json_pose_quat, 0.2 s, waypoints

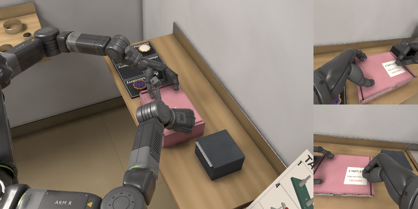R 616 -67 83, 9 48 -87, 96 -28 -5, 0, tips 14 44 123, 17 52 125, 6 44 72, -10 40 64, -21 39 58. L 627 77 85, 6 -68 -73, -99 2 -10, 76, tips 15 -2 124, 24 -93 125, 6 -92 125, -10 -40 66, -22 -40 60. Base. Camera 253 -736 985, 27 62 -74, 92 -39 1
{"right": {"position": [0.616, -0.067, 0.083], "rotation": [0.172, -0.777, -0.576, -0.188], "gripper": 0.000, "thumb": [0.014, 0.044, 0.123], "index": [0.017, 0.052, 0.125], "middle": [0.006, 0.044, 0.072], "ring": [-0.010, 0.040, 0.064], "little": [-0.021, 0.039, 0.058]}, "left": {"position": [0.627, 0.077, 0.085], "rotation": [0.226, 0.640, -0.676, 0.288], "gripper": 0.076, "thumb": [0.015, -0.002, 0.124], "index": [0.024, -0.093, 0.125], "middle": [0.006, -0.092, 0.125], "ring": [-0.010, -0.040, 0.066], "little": [-0.022, -0.040, 0.060]}, "base": [0.000, 0.000, 0.000]}

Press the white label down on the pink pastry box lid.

{"right": {"position": [0.614, -0.045, 0.075], "rotation": [0.174, -0.778, -0.576, -0.181], "thumb": [0.020, 0.075, 0.106], "index": [0.024, 0.018, 0.105], "middle": [0.006, 0.044, 0.069], "ring": [-0.010, 0.040, 0.061], "little": [-0.021, 0.039, 0.056]}, "left": {"position": [0.628, 0.077, 0.079], "rotation": [0.223, 0.639, -0.678, 0.287], "thumb": [0.009, -0.001, 0.124]}, "base": [0.000, 0.000, 0.001]}
